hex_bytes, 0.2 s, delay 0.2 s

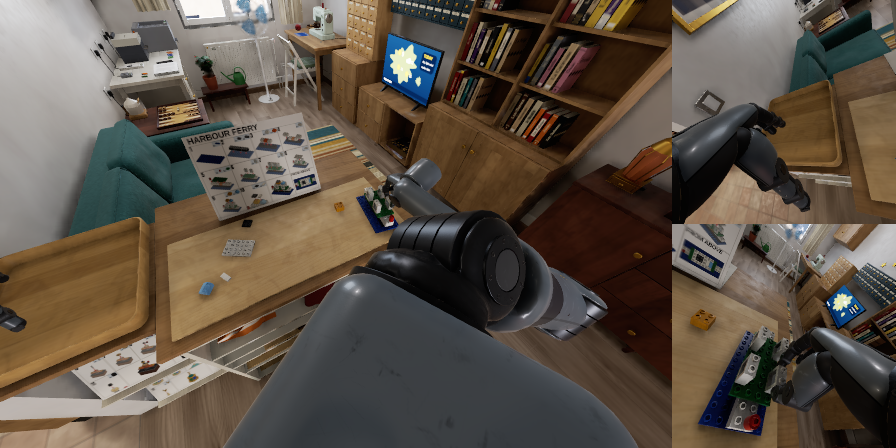R 193 556 565, 0 100 4, -10 -4 99, 14, tips 16 25 123, 25 66 125, 6 45 64, -14 43 56. L -519 344 125, 0 100 0, 85 0 -53, 96, tips 17 13 122, 29 -106 123, 6 -107 125, -18 -107 121. Base. Head -58 51. Camera 656, 0 78 63, 100 0 0

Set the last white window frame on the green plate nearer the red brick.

800800800800800800FEE800800800800800800800800800800800800800800800800800800000800800800800800800800800800800800800800800800800800
